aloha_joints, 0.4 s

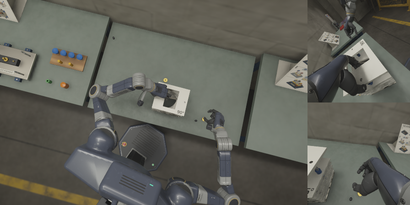R joints 66 73 -81 108 69 -61 49, 508 -180 226, 0 43 -90, 100 0 0, 19, tips 15 23 124, 15 70 126, 6 44 74, -10 40 66, -22 39 59. L joints 50 63 -60 107 84 -88 -21, 437 123 247, 2 -2 -100, -36 93 -3, 56, tips 14 -11 124, 23 -82 126, 7 -82 125, -10 -43 56, -22 -42 51. Torso joints 604. Base. Camera 284 69 1278, 9 6 -99, 57 -82 0
[0.865, 1.105, -1.055, 1.862, 1.461, -1.528, -0.373, 0.58, 0.014, -0.011, 0.124, 0.023, -0.082, 0.126, 0.007, -0.082, 0.125, -0.010, -0.043, 0.056, -0.022, -0.042, 0.051, 1.151, 1.270, -1.408, 1.884, 1.197, -1.059, 0.850, 0.20, 0.015, 0.023, 0.124, 0.015, 0.070, 0.126, 0.006, 0.044, 0.074, -0.010, 0.040, 0.066, -0.022, 0.039, 0.059, 0.604, 0.000, 0.000, 0.000]

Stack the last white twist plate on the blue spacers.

[0.875, 1.081, -1.068, 1.866, 1.444, -1.518, -0.388, 0.43, 0.017, -0.044, 0.117, 0.022, -0.065, 0.123, 0.007, -0.064, 0.121, -0.010, -0.043, 0.056, -0.021, -0.041, 0.052, 1.151, 1.270, -1.408, 1.885, 1.197, -1.059, 0.850, 0.20, 0.015, 0.023, 0.124, 0.016, 0.069, 0.126, 0.006, 0.044, 0.074, -0.010, 0.040, 0.066, -0.021, 0.039, 0.059, 0.604, 0.000, 0.000, 0.000]
